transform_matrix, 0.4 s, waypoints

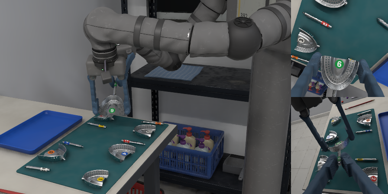R 586 -56 970, 44 75 -50, 78 -59 -21, 6. L 639 37 927, -11 -20 -97, 87 -50 0, 73. Camera 958 945 1323, -40 -84 -36, -90 44 -3
right matrix: 0.458 0.775 0.435 0.586 0.295 -0.594 0.748 -0.056 0.839 -0.214 -0.501 0.970; gripper: 0.006
left matrix: 0.483 0.868 -0.114 0.639 0.845 -0.496 -0.197 0.037 -0.228 -0.001 -0.974 0.927; gripper: 0.073

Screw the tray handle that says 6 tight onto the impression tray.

right matrix: 0.457 0.777 0.433 0.585 0.296 -0.592 0.750 -0.057 0.839 -0.214 -0.501 0.969; gripper: 0.026
left matrix: 0.487 0.866 -0.112 0.639 0.843 -0.500 -0.197 0.037 -0.227 0.001 -0.974 0.927; gripper: 0.064
